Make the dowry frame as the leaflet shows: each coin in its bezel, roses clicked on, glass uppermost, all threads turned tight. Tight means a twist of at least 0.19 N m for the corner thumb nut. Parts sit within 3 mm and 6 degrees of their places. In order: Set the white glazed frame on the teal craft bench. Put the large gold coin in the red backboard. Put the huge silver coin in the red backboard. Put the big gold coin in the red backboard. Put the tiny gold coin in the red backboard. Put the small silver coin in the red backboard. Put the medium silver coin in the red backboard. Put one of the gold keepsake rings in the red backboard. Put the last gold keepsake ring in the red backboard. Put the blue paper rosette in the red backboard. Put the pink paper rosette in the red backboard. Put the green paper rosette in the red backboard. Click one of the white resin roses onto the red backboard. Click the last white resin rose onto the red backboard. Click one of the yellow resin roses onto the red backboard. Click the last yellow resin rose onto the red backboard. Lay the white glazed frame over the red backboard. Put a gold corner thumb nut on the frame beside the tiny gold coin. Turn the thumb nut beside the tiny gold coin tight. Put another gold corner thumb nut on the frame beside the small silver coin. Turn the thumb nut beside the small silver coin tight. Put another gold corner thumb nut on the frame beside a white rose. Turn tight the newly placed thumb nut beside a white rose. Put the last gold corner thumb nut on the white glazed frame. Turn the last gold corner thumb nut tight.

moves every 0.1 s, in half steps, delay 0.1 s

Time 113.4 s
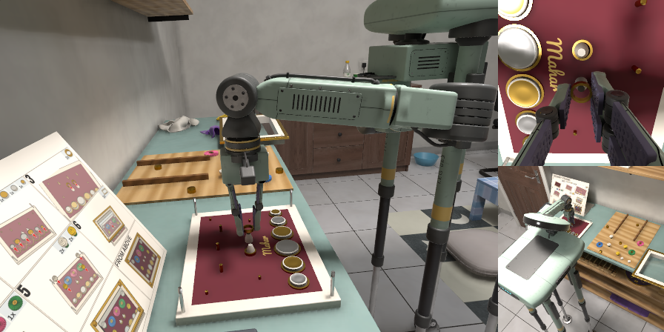C521 R495583387500600500400500490020e584533381

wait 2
R500502502
R500504502
R500508502
R500510502
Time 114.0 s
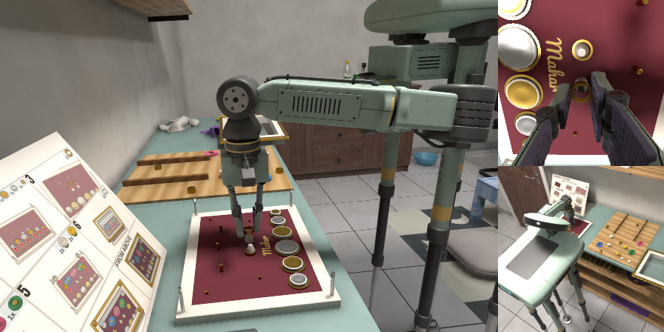C521 R495584387500600500400500490020e584534381

R500510502
R500510500
R500512500
R500512500
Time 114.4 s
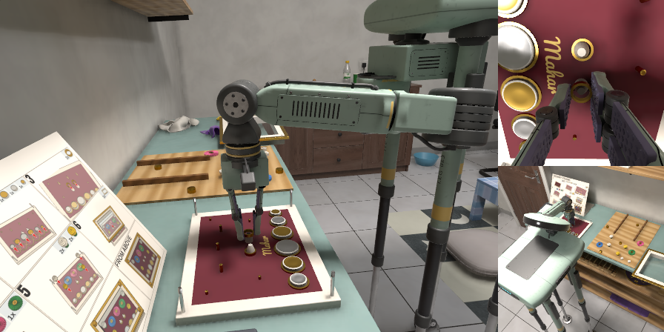C521 R495586388500600500400500490020e584535381

R500510500
R500508500
R500510500
R500510500
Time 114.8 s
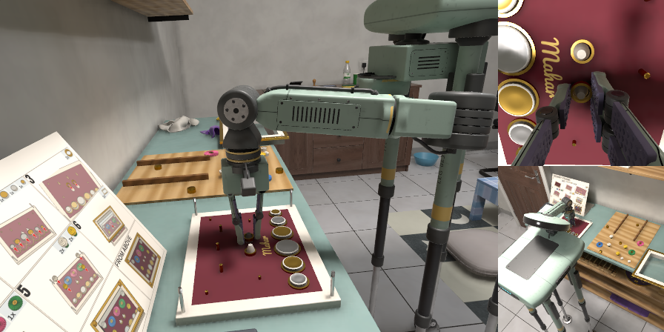C521 R495588388500600500400500490020e584536381

R502506500
R502502500
hold
R500502500
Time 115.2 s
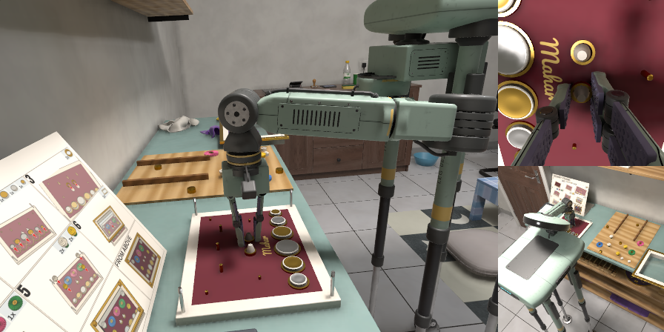C521 R495590388500600500400500490020e584537381

hold
R500502500500500500510
hold
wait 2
R500498500
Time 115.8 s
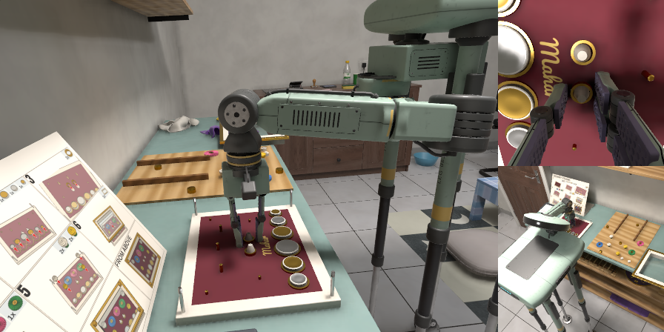C521 R495590388500600500400500490030e584537381

R500486500e500488502
R500468500e499478504
R501442504e499468506
R501424515500500500534e492460509
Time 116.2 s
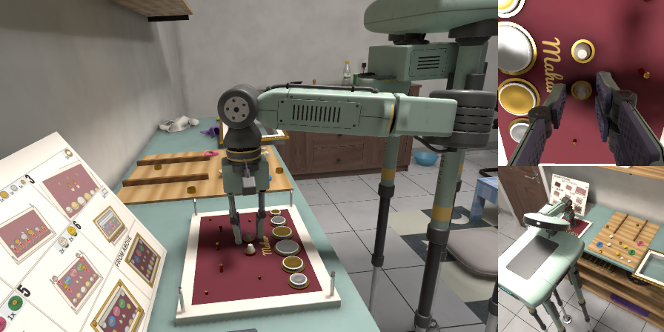C521 R495587388500600500400500490030e584535381

R503424544e494462509
R508438571e496464509
R512464592e494470509
R512486602e491480506
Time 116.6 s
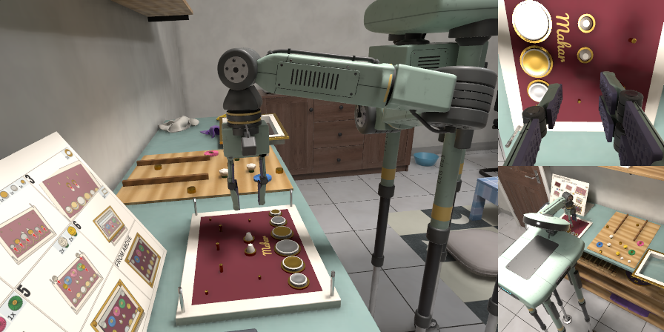C521 R496571396500600500400500490042e584527383

R513498609e482484507
R512500611e476484507
R512500611e472482509
R512500611e465480511
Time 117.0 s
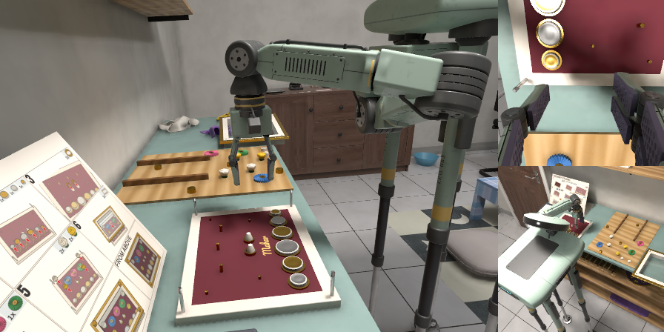C521 R498570419500600499400500490064e581522385

R512500611e461478512
R512500611e454476515
R512500611502502498500e440494512
R513504609e426510514
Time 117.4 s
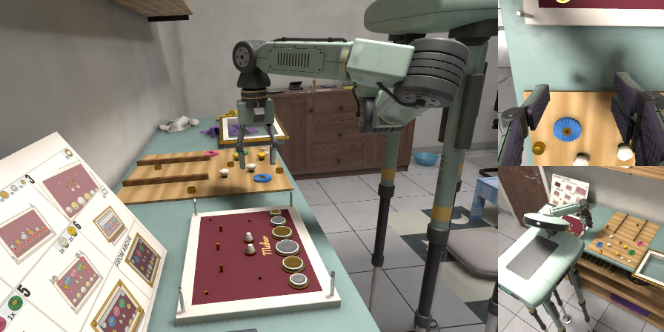C521 R501569443500600499400500490064e572517388

R512512602e431502519
R512520594502500500500e431508521
R509534567e439532510
R503544537e459536502
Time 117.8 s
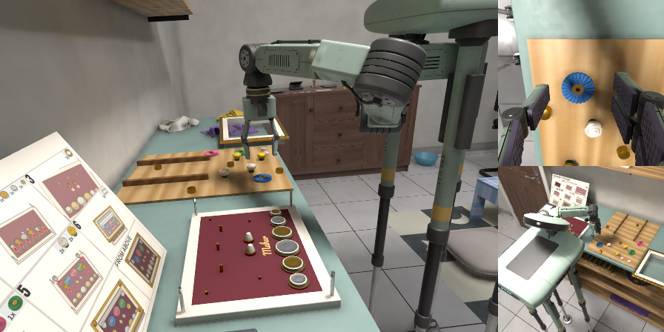C521 R504572465500600499400500491064e556518392

R501540516e482524496
R501526506e497512495
R502514500
hold
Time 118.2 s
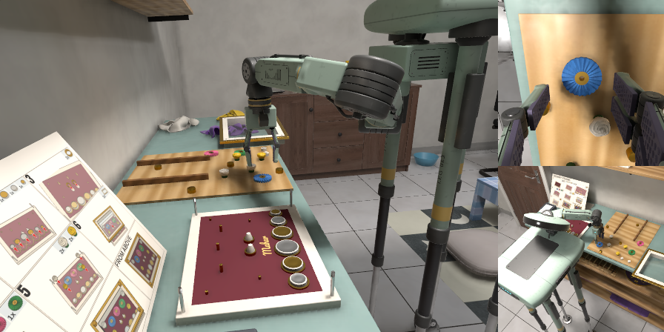C521 R505580470500600500400500491064e550523392

hold
hold
R498514500
R496530501
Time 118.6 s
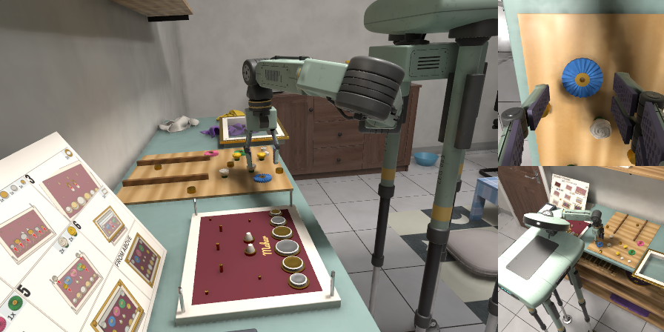C521 R505580470500600500400500491064e551523392

R498542502
R498546500
R500538500
R500526502e498506498
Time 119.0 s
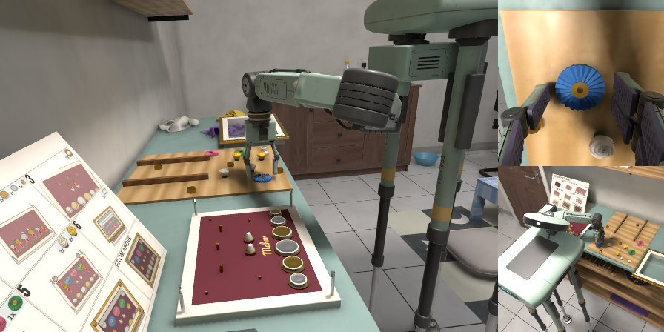C521 R504589470500600500400500491064e549527392

R500512500
hold
hold
R500500500500500500482
hold
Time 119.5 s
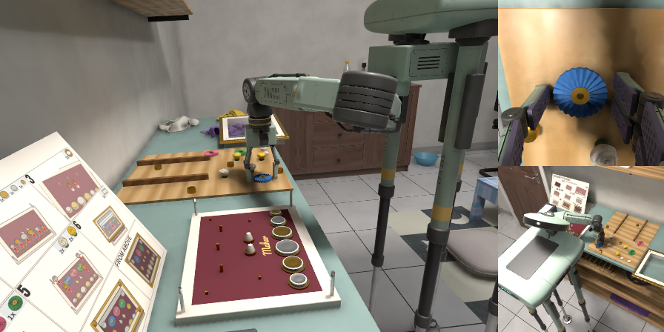C521 R504592470500600500400500491064e549528392

hold
hold
hold
hold
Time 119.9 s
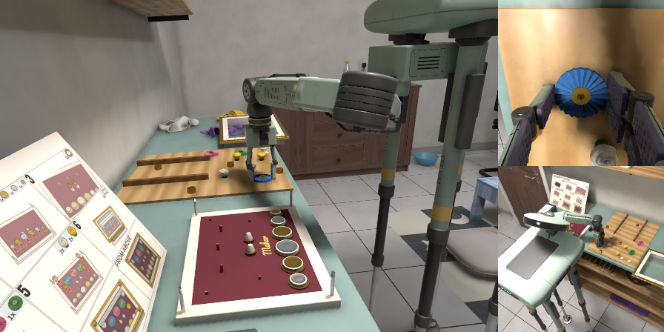C521 R504592470500600500400500491052e549528392

R500498500500500500493
R500498500500500500504
R500500500
hold
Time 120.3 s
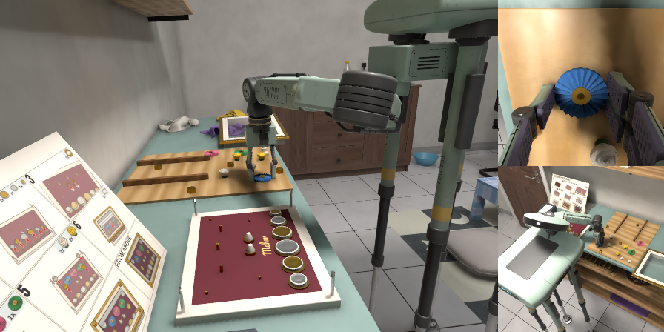C521 R504592470500600500400500491052e549528392

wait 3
R500488500
R500470500
R500446498
R498428491e516470501
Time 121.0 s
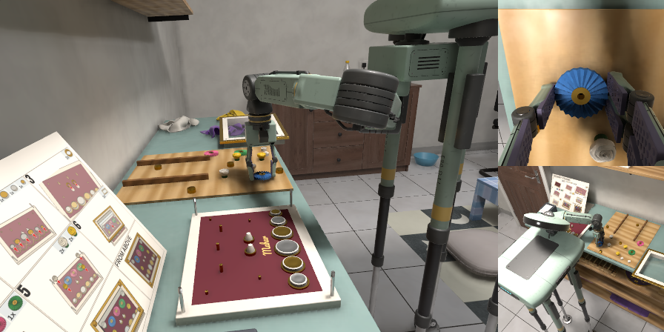C521 R504589470500600500400500491052e549527392

R494422470500500500500e529472496
R488428447e541484488
R485454423e549502479
R481476404e554516476
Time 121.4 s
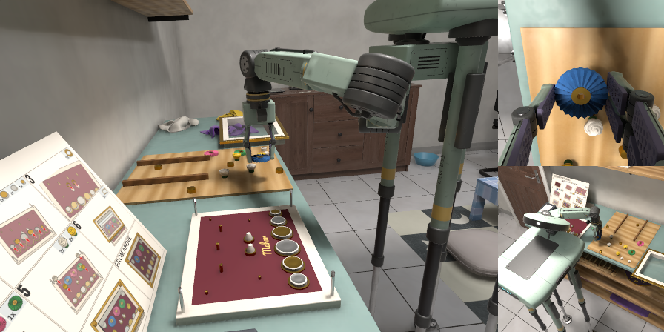C521 R503573464500600500400500491052e555522391

R479492400e552524476
R478500398e547524479
R479502394e542524482
R480502396e545500491
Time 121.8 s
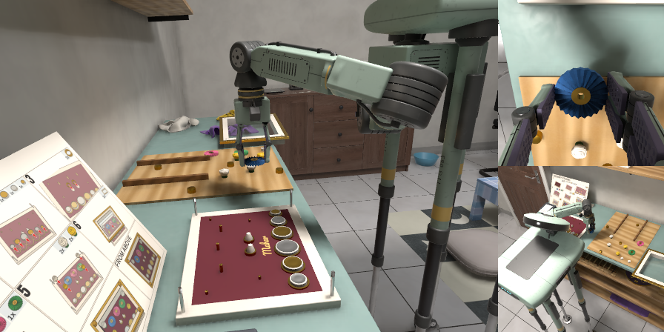C521 R498570443500600501400500491052e566527386

R480502396e546482497
R478500396e533490497
R478500396e522506494
R480502398e513512495
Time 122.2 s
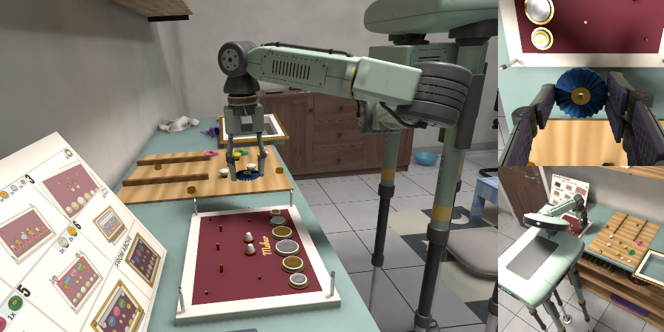C521 R494570420500600501400500491052e575526384

R480502398e505512497
R478502398e500510498
R478502398e494508499
R478502396e488506500
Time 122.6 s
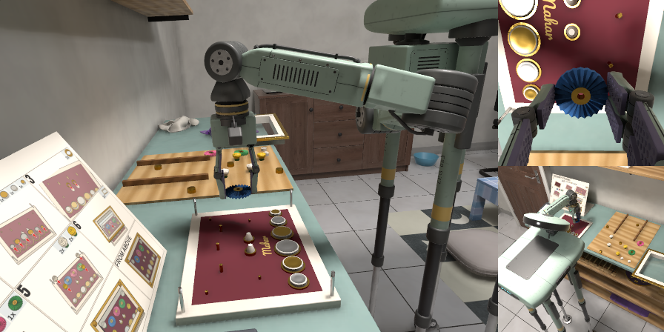C521 R489570398500600501400500491052e576529383

R478504396e484506501
R478508400e477504503
R480524408
R483540421
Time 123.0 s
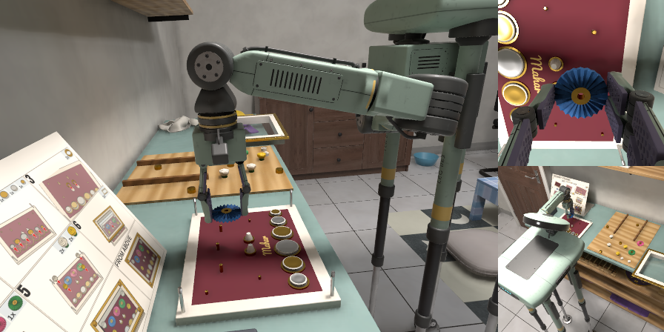C521 R485570376500600501400501491052e572530383

R489550453
R494552480
R497542495
R500528500e505508497
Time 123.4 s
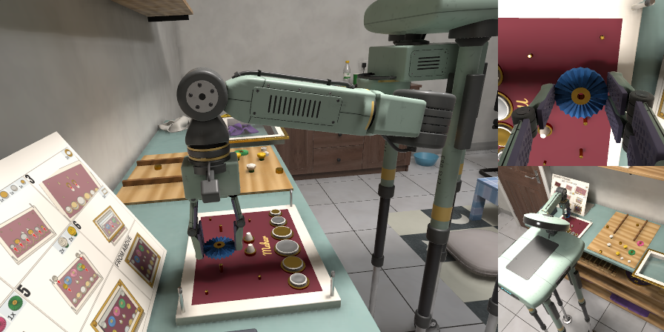C521 R483580365500600501400500491052e569536383

R500514500
hold
hold
hold
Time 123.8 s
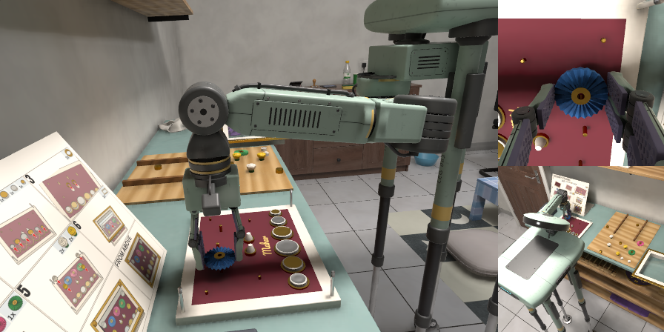C521 R482584364500600500400500491052e570537382

R500502500
R502506500
R502510500
R500510500
R500510502
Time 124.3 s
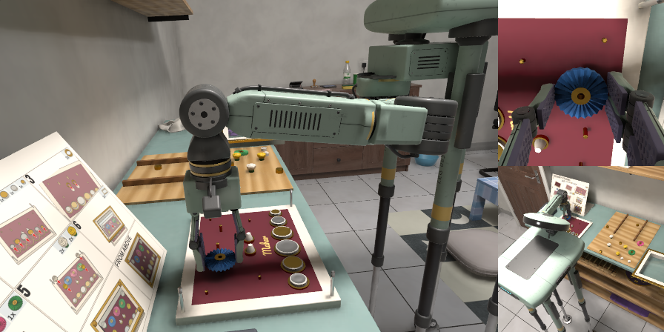C521 R483585364500600500400500491052e570538382

R500512502
R500512500
R500512498
R500510500
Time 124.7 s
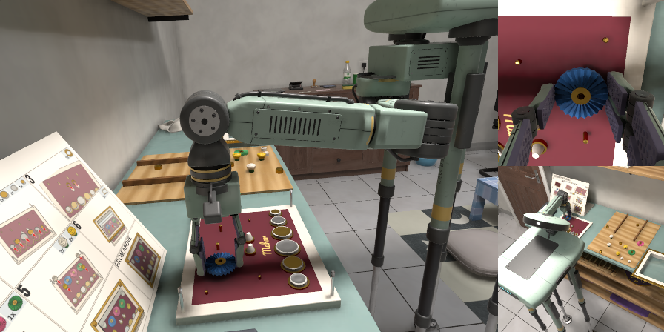C521 R483587365500600500400500491052e570539382

R500508500
R500508500
R500508500
R500506500
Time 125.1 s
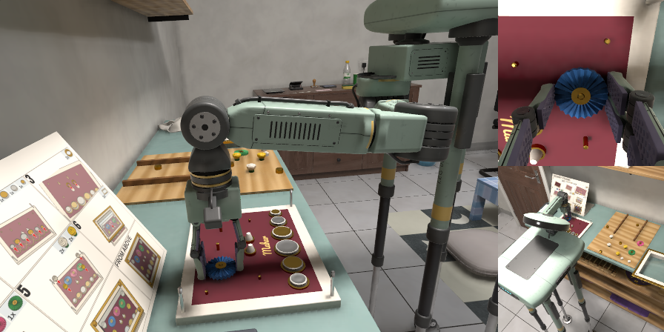C521 R483589365500600500400500491052e570540382

hold
hold
R500502500500500500510
hold
hold
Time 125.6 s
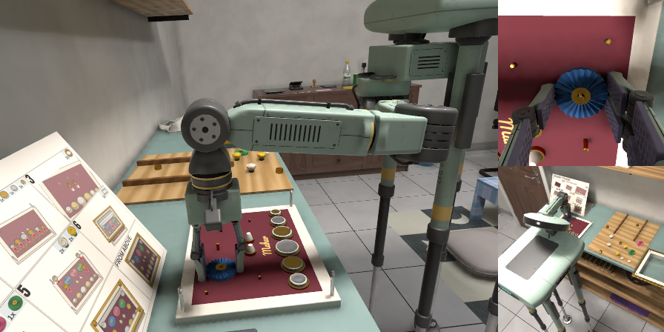C521 R483590365500600500400500491052e570541382

hold
hold
hold
R500492500
R500480500
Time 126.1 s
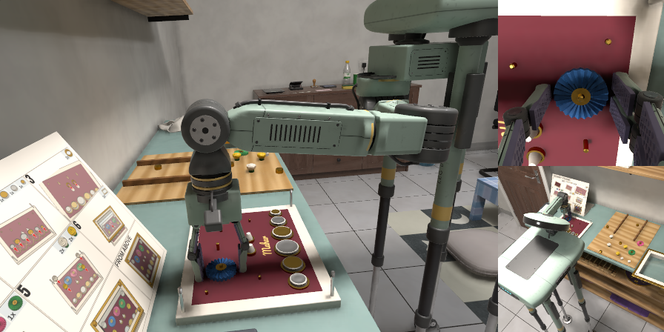C521 R483590365500600500400500491062e570541382

R500460502
R499436506e494462507
R497424524500500500503e494456509
R494426552e496462509
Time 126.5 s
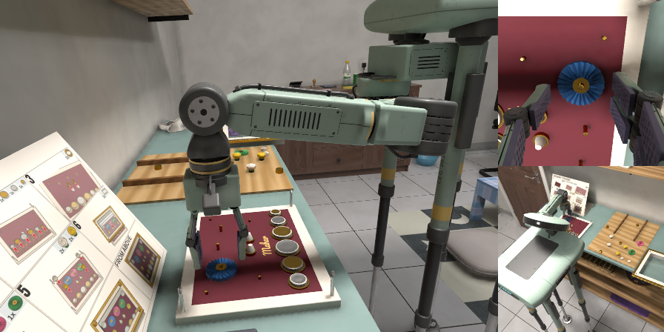C521 R482582365500600500400500491062e570536383

R488446577e492470509
R485472595e493480507
R485492603e487490505
R484498609e480494506
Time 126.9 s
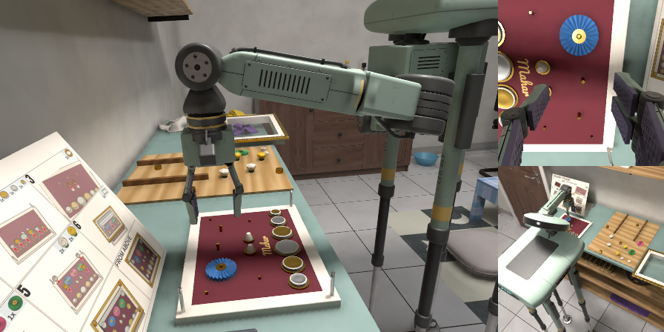C521 R480570380500600500400500491065e568530384

R485500605e476494507
R485500605e472494509
R484500607e467492512
R484500607e462492515
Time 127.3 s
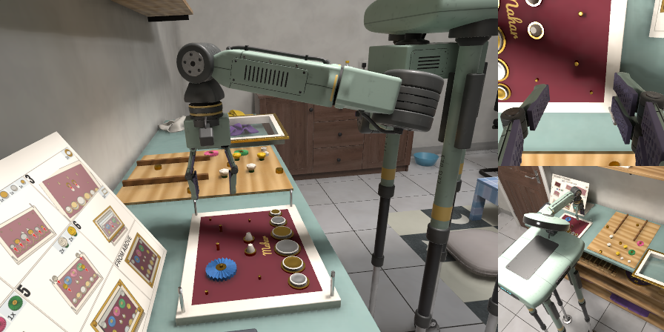C521 R477570403500600500400500491065e564528386

R484500607e456492518
R484500607e453488521
R484500607e450488525
R484500607e447490528
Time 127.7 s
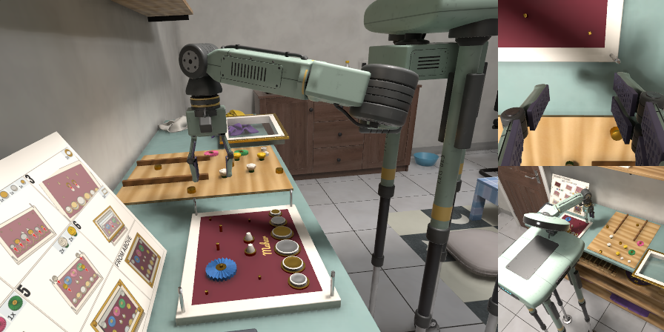C521 R474570427500600500400500491065e554525390

R484500607e445490532
R484500607e441488537
R485500605e441488541
R484500607e440490545
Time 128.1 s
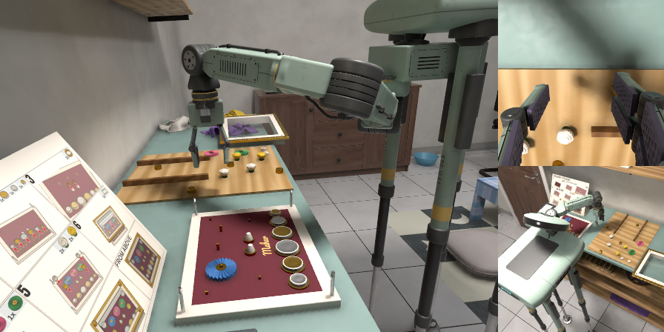C521 R470570450500600500400500491065e542523397

R484500607e441490551
R485498603e442490556
R485498605e441492559
R484500607e444492564
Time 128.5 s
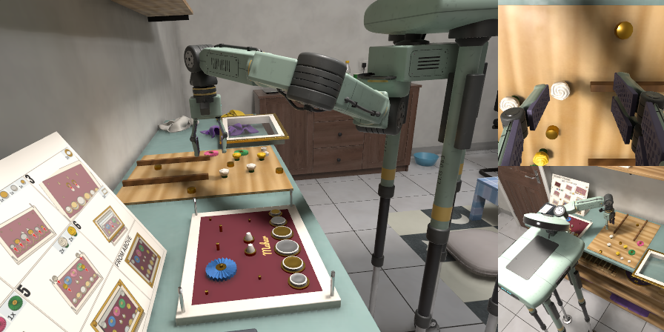C521 R468570470500600500400500491065e529520408

R485500605e447494569
R484500607e448496573
R485500605e452496576
R484500607e455498583
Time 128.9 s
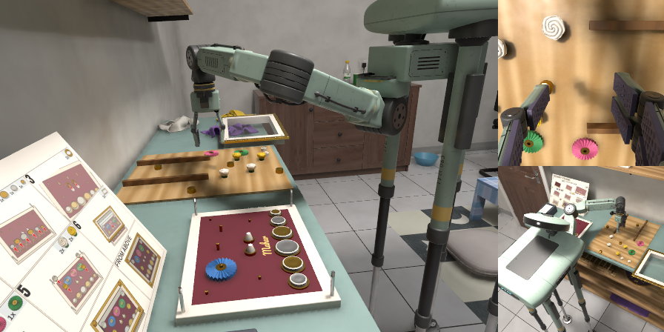C521 R464570496501600500400500491065e517519424

R485500603e461500584
R485500605e464502589
R486506601e468506587
R486516597e473512584
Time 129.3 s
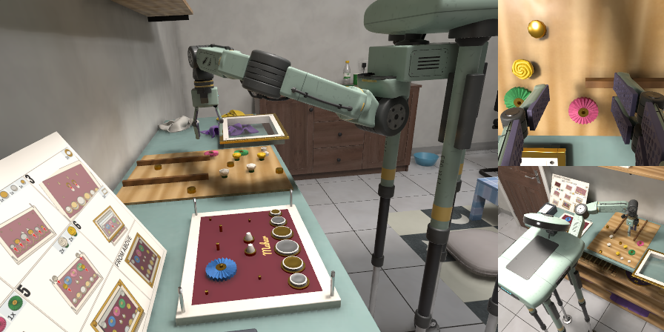C521 R461570519501600500400501491065e507519443

R489530575e479518563
R491542543e485522534
R494544519e492520511
R499532506
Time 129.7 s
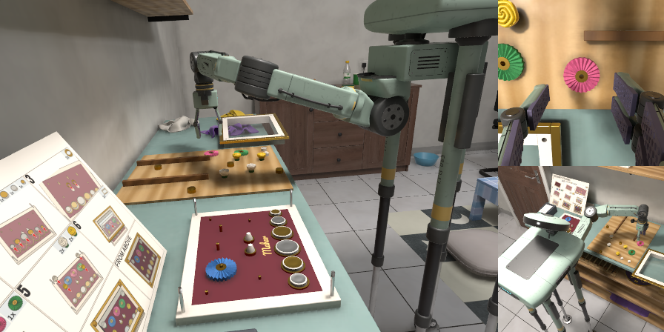C521 R458575536501600499400500491065e502522457

R500518500
hold
hold
hold
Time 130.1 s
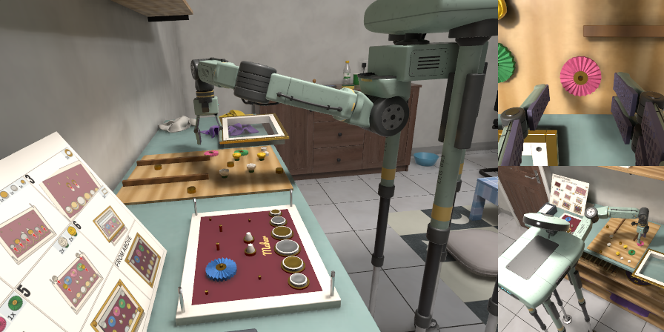C521 R458580536500600500400500491065e502524457

R500514500
R500530498
R500542498
R502544498
